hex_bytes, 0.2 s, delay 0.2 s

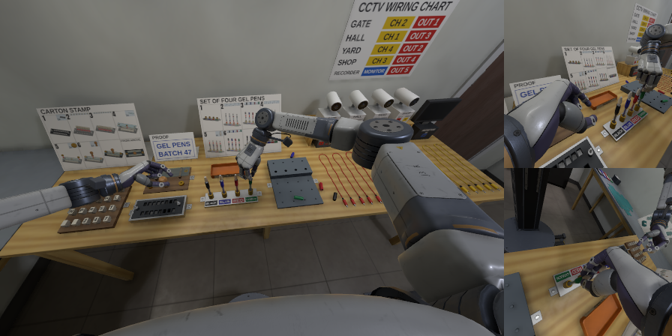R -5 519 416, 1 100 0, -69 1 -72, 3, tips 15 38 124, 24 55 125, 6 56 125, -10 41 58, -21 41 52. L -305 481 372, 72 68 12, -13 30 -94, 10, tips 15 -29 124, 15 -64 125, 7 -44 74, -10 -40 66, -21 -39 60. Base. Head -7 49. Camera 656, 0 75 66, 100 0 0

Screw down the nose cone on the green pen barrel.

8058047FC8047F4BE6FFF80D80B7FF8008008008008008007F480A7F8800800800800800800800800800E4C800800800800800800800800800800800800800800800800800800800800
